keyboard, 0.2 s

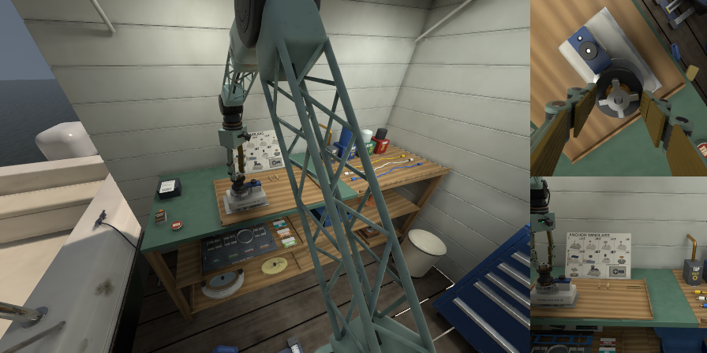R -146 495 791, 0 100 0, -45 0 -89, 67. Base. Camera 722, 0 55 83, 100 0 0

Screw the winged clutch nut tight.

> q18
